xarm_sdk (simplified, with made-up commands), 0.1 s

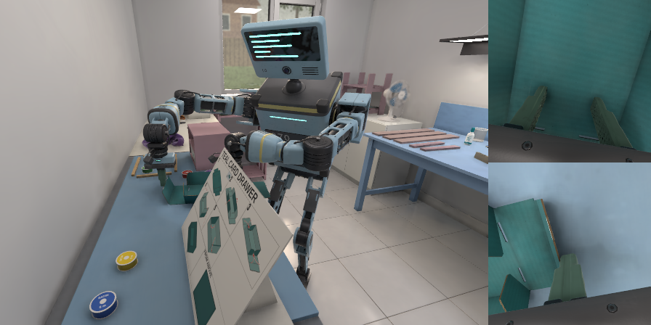R 596 -344 66, -1 0 -100, 63 -78 -1, 0. L 442 -137 27, 11 -14 -98, -78 -63 0, 60. Base. Camera 1155 383 509, -79 -48 -38, -53 85 1
right.set_servo_cartesian([595.6, -344.3, 65.6, -179.6, 0.3, 39.0])
right.set_gripper_position(0)
left.set_servo_cartesian([441.8, -137.1, 27.1, 179.9, -10.6, -50.9])
left.set_gripper_position(460)
base.move(0.0, 0.0, 0.0)

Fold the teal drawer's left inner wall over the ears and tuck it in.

right.set_servo_cartesian([592.0, -339.1, 62.6, -179.3, 0.4, 39.0])
left.set_servo_cartesian([442.9, -136.0, 10.1, 179.6, -10.2, -50.9])
base.move(0.1, 0.0, 0.0)
